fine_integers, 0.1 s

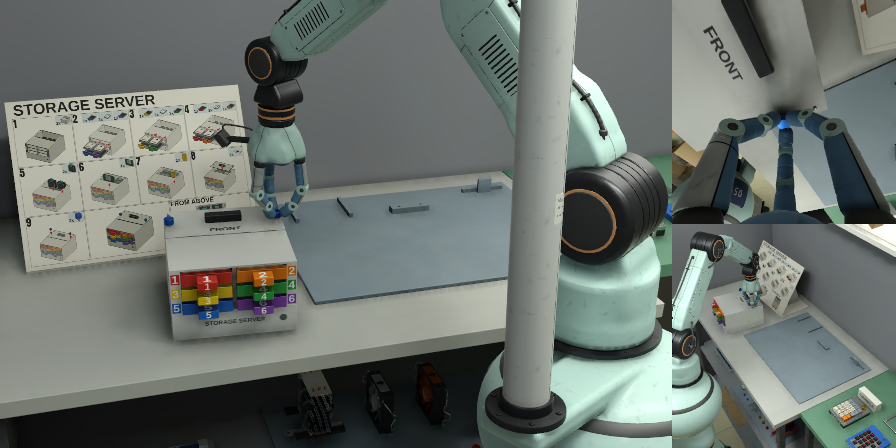R 538 84 146, 0 1 -100, 15 -99 -1, 10, tips 0 -13 146, 12 4 146, -10 8 147. Base. Camera -541 931 763, 67 -61 -43, -67 -75 2
53761,8384,14569,-31242,-2288,41,975,0,-1322,14644,1187,415,14639,-978,831,14684,0,0,0

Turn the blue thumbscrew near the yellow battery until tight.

53775,8410,14566,-31243,-2284,40,0,0,69,13944,-865,-34,13490,419,-968,13482,-1,5,1
